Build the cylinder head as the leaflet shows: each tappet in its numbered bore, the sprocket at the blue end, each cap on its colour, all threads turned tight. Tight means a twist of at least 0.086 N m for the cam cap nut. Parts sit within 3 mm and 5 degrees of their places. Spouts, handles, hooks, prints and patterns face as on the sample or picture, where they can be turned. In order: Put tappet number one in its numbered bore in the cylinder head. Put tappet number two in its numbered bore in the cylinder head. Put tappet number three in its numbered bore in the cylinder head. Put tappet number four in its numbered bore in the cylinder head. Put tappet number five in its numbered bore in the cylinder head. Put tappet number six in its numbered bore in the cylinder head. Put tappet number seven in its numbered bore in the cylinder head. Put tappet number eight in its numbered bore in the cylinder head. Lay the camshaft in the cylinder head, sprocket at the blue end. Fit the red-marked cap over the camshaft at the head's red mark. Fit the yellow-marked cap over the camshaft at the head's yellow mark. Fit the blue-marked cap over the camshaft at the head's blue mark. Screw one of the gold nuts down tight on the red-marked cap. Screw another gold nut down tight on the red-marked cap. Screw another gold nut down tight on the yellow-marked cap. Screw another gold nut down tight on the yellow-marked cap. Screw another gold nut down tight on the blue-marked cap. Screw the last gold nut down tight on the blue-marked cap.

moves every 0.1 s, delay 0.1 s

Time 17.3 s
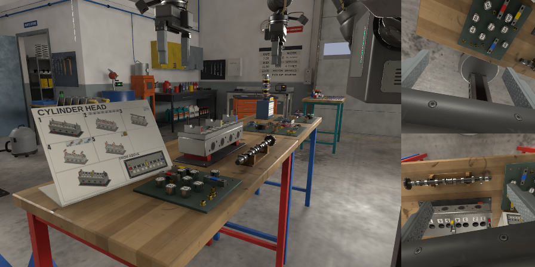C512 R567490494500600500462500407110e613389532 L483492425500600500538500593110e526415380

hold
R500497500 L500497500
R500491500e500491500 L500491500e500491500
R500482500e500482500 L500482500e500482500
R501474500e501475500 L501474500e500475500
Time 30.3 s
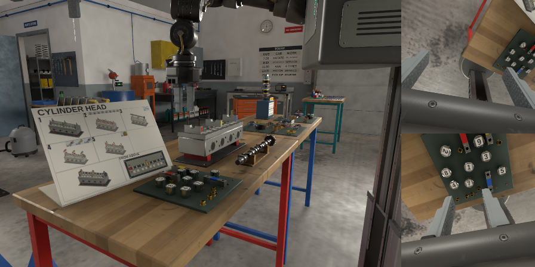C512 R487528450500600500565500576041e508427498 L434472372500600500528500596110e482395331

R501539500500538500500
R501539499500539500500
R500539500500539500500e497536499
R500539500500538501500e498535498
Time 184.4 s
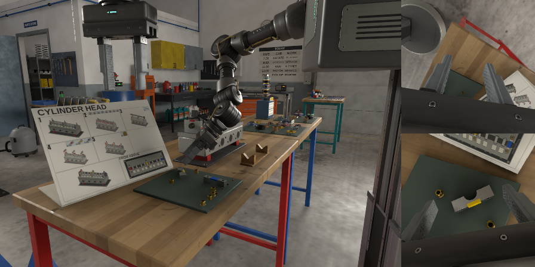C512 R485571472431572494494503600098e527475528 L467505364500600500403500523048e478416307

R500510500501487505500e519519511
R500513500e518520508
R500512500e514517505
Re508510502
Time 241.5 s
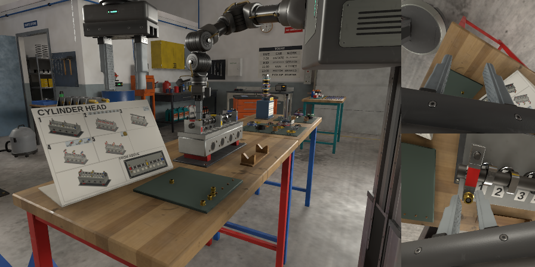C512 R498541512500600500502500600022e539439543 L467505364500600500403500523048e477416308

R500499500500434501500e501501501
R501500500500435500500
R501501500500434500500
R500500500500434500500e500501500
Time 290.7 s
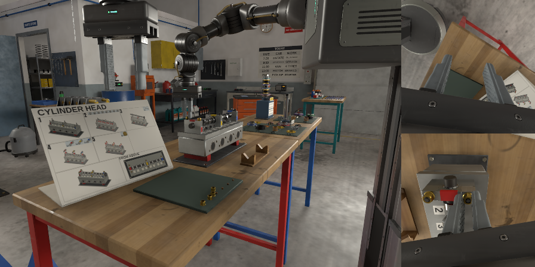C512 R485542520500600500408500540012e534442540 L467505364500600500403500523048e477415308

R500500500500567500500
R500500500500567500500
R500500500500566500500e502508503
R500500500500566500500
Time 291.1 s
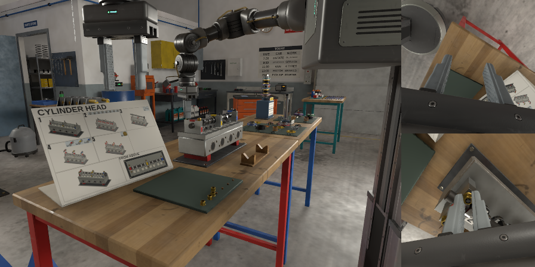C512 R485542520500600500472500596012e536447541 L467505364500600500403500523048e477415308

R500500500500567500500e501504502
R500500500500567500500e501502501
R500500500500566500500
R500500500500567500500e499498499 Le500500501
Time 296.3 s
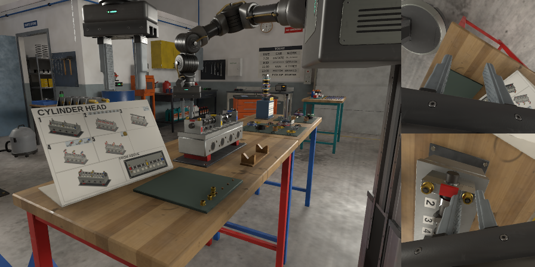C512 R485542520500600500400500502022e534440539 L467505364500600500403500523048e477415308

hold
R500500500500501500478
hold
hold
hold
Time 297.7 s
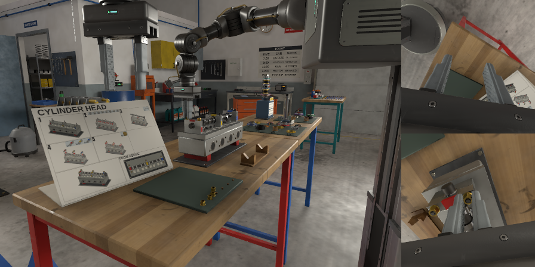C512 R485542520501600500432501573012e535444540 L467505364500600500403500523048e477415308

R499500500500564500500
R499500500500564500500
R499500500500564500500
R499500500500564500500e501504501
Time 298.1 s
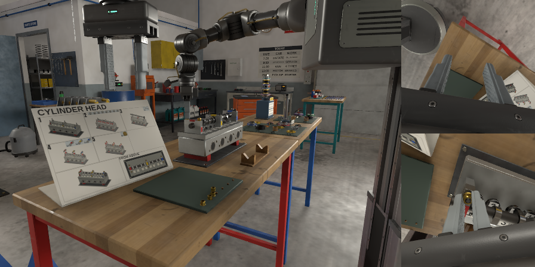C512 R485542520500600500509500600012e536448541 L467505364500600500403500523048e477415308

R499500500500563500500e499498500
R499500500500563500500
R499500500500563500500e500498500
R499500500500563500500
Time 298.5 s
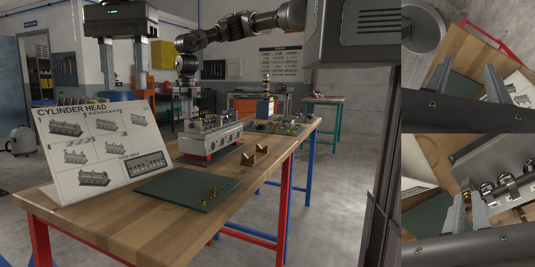C512 R485542520500600500580500560012e537449542 L467505364500600500403500523048e477415308

R499500500500564500500e500500500
R499500500500564500500e500500500
R499500500500564500500
R499500500500564500500e498497499 Le501501500
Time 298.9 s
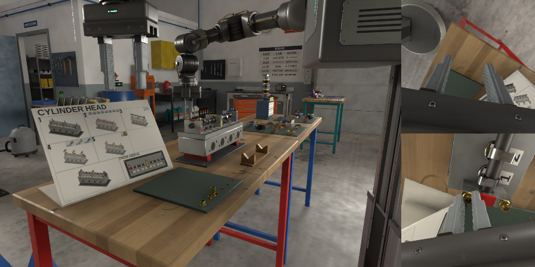C512 R485542520500600500598500481012e537449542 L467505364500600500403500523048e477415308

R499500500500564500500
R499500500500563500500e499499500
R499500500500563500500e499499500
R499500500500561500500
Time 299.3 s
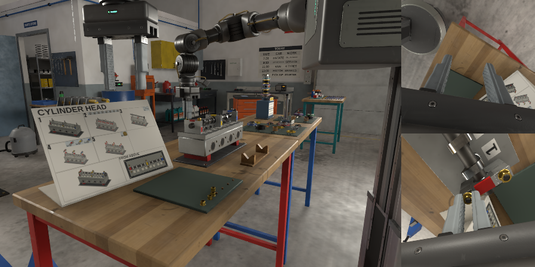C512 R485542520500600500552500414012e537450542 L467505364500600500403500523048e477415308

R499500500500553500500e499500500
R499500500500543500500e498496500
R499500500500534500500
R499500500500525500500
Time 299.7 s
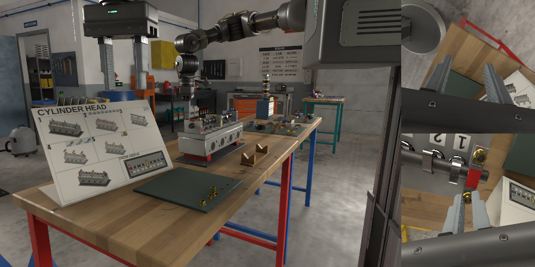C512 R485542520500600500488500401012e536449542 L467505364500600500403500523048e477415308

R499500500500515500500
hold
hold
R500500500500500500510
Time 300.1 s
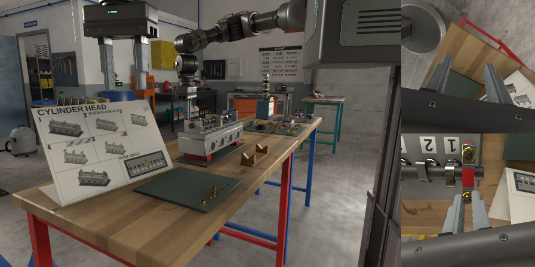C512 R485542520500600500470500405012e536449542 L467505364500600500403500523048e477415308

hold
hold
hold
hold
R501494500500499500500
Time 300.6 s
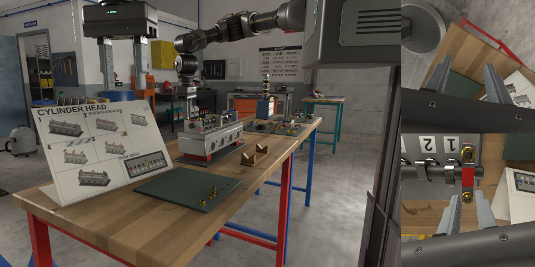C512 R485542520500600500470500405022e536449542 L467505364500600500403500523048e477415308

R501486499500498500500
R502481498500496500500e502484501
R504483497500494500500e503483502
R511487494500490500500e506482504
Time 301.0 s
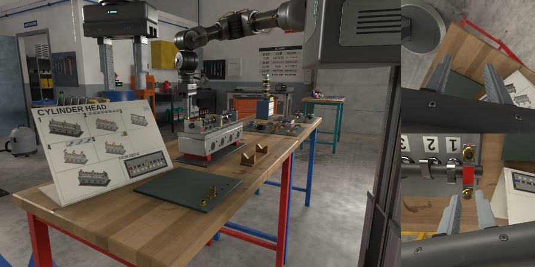C512 R486538520500600500473500404022e537447542 L467505364500600500403500523048e477415308

R520490488500486500500e510486507
R526495485500484500500e511490507
R526501485500484500500
R520506489500486500500
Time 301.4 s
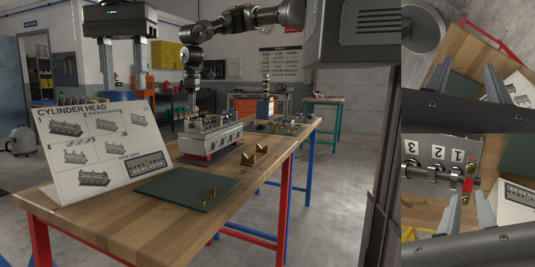C512 R492534516500600500489500401022e540441544 L467505364500600500403500523048e477415308

R513510492500489500500
R507515495499493500500
R502519498499495500500
R501517500
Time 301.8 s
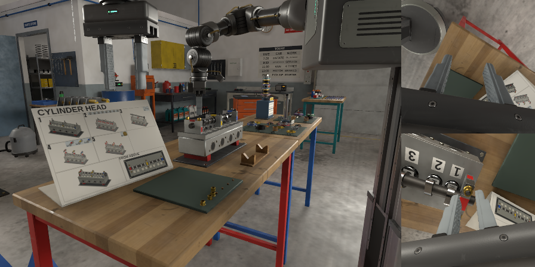C512 R498538512499600500504500400022e542443545 L467505364500600500403500523048e477415308

hold
hold
hold
hold
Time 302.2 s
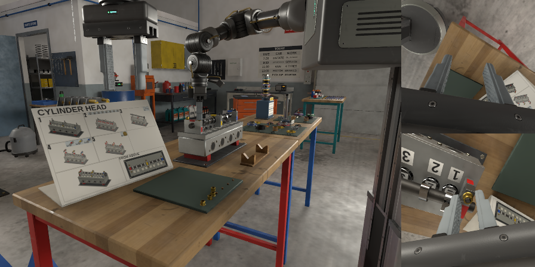C512 R498542512500600499506499400022e542445545 L467505364500600500403500523048e477415308

R500500500501500500478
hold
hold
hold
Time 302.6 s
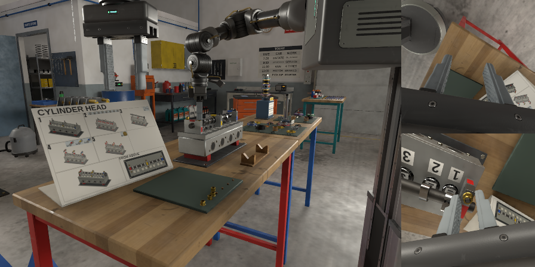C512 R498542512500600500506500400021e541445545 L467505364500600500403500523048e477415308

hold
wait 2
R500500500499504500500
R500500500499511500500
R500500500500515500500
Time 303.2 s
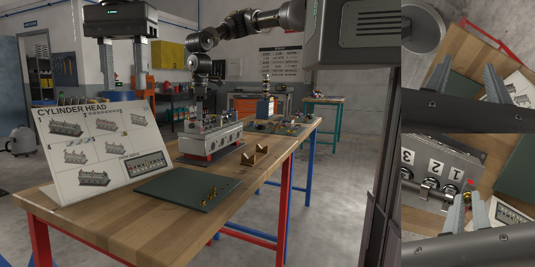C512 R498542512500600500505500400012e541446545 L467505364500600500403500523048e477415308

R500500500500514500500
R500500500500510500500
hold
hold
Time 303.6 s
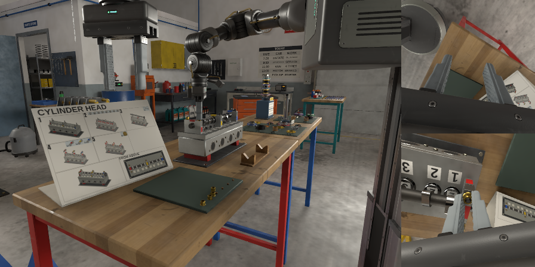C512 R498542512500600500489500401012e542446545 L467505364500600500403500523048e477415308

R500500500500501500518
hold
hold
hold
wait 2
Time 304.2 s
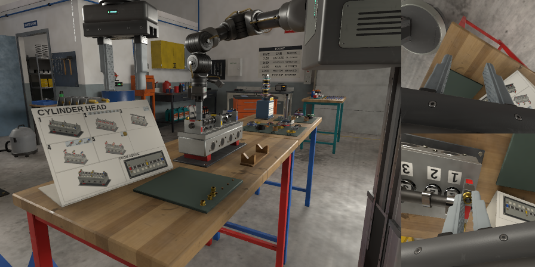C512 R498542512500600500487500401014e542446545 L467505364500600500403500523048e477415308

hold
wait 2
R500494499
R500485499500498500500
R500481497500497500500e500485499
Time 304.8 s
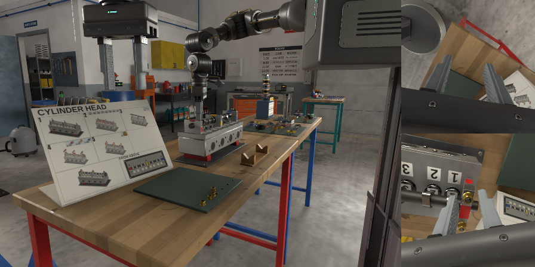C512 R498542512500600500487500401030e542446545 L467505364500600500403500523048e477415308

R502485496500495500500
R502490489500494500500
R503494481500491500500
R504501469500487500500
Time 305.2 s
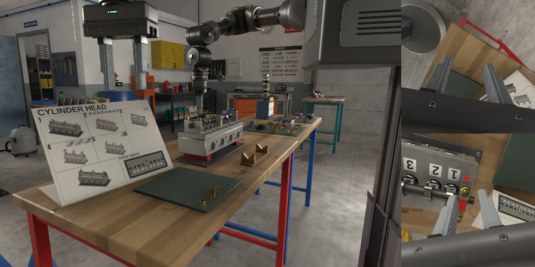C512 R498536510500600500493500400030e542442545 L467505364500600500403500523048e477415308

R507509456500481500500
R508517448500477499500
R508521446500476500500
R508524447500476500500e467516469
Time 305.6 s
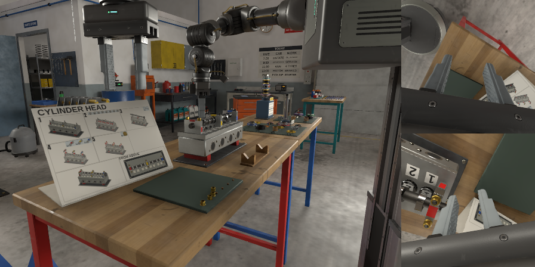C512 R500538496500600500515500401030e534444539 L467505364500600500403500523048e477415308

R509526448500476500500e466517464
R509527449500476500500
R508528449500476500500
R508530449500475500500
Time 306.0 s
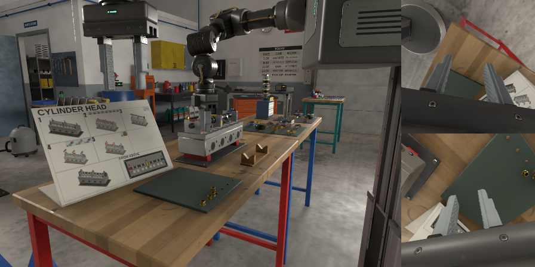C512 R503548476500600500545500411030e521450526 L467505364500600500403500523048e477415308

R508530450500475500500
R508531451499476500500
R508532452499476500500e482526454
R507534456500477500500
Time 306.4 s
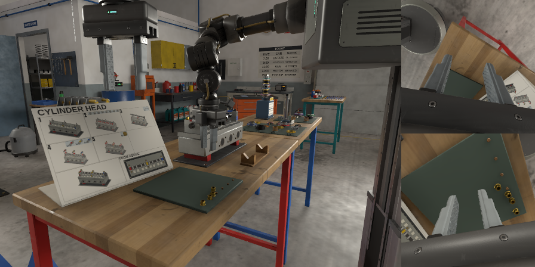C512 R506560456500600500572500430030e511461509 L467505364500600500403500523048e477415308

R506536461500477500500
R505535471500481500500
R503532482500484501500
R501521492500490501500
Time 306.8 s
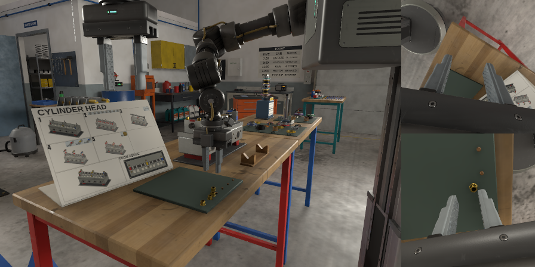C512 R508573441501600500589500454030e507472493 L467505364500600500403500523048e477415308

R500510498
hold
hold
hold
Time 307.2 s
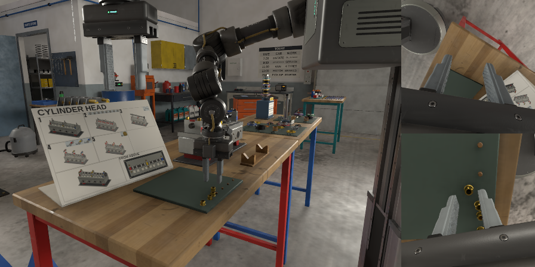C512 R508579439500600500593500463030e507476490 L467505364500600500403500523048e477415308

R501506500
R501512501
R502515501
R500511501500499500500
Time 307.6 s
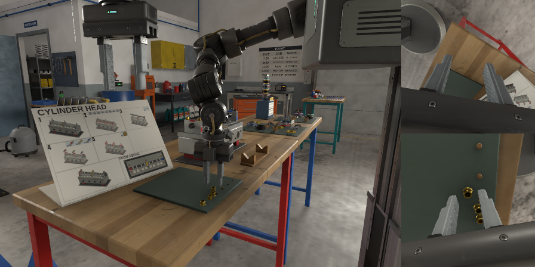C512 R509582439500600500593500462030e508478490 L467505364500600500403500523048e477415308

R500508500
R500506500
hold
hold
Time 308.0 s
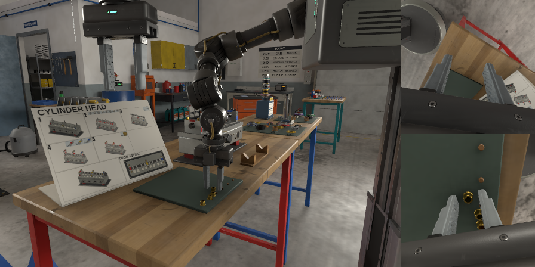C512 R509585439500600500593500463030e509481490 L467505364500600500403500523048e477415308

hold
R500500500500500500470
hold
hold
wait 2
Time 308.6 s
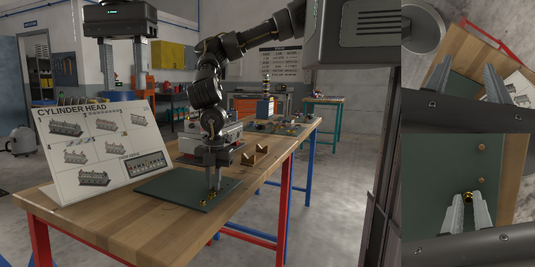C512 R509585439500600500593500463013e509481490 L467505364500600500403500523048e477415308

hold
R500499500
R500493501500498500500
R501485504500495500500
R502477513500488500500e496476513
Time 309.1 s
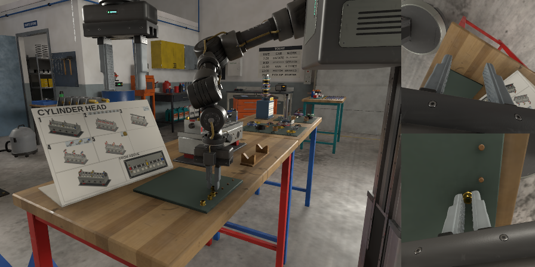C512 R509583439500600500594500465012e509480490 L467505364500600500403500523048e477415308

R503473524500480500500e497468523
R504471538500472500500
R505472547500468499500
R506473552500466499500
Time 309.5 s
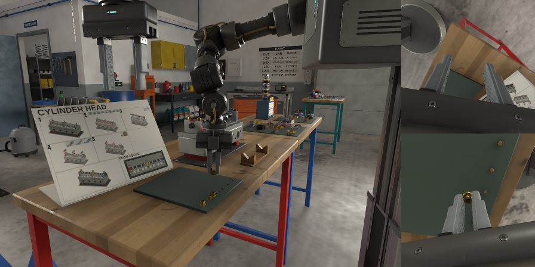C512 R510573450500600500600500492012e508470497 L467505364500600500403500523048e477415308

R506474552500466500500e520473551
R506474552500465500500e526477553
R506474552500466500500
R505474552500466500500
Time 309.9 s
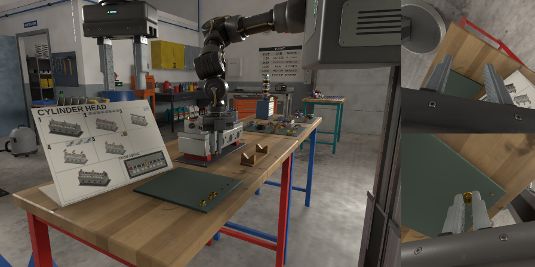C512 R512563469500600500593500537012e515459517 L467505364500600500403500523048e477415308

R506474553500465500500e539478550
R506475553500465500500e543482548
R506475553500465500500
R506475553500465500500
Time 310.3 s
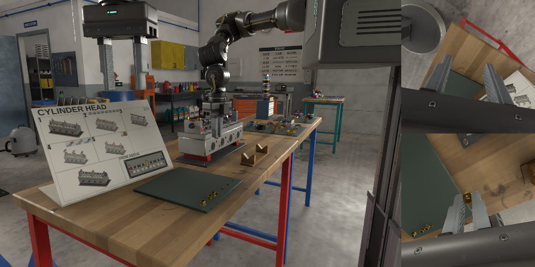C512 R514553490500600499568501574012e530451536 L467505364500600500403500523048e477415308

R505475553501465500500e547486534
R506476553501465500500
R505476553501466500500
R506477554500466500500
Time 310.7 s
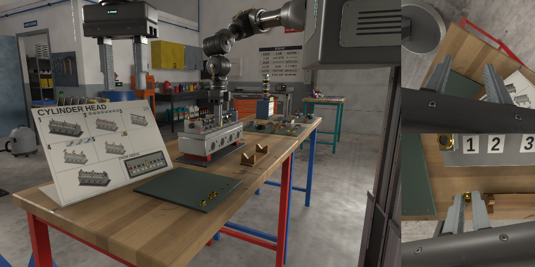C512 R517544510500600500528500596012e548444549 L467505364500600500403500523048e477415308

R506479554500465500500
R506480555500465500500
R506482555501465500500e535490511
R505486554501466500500e529491508
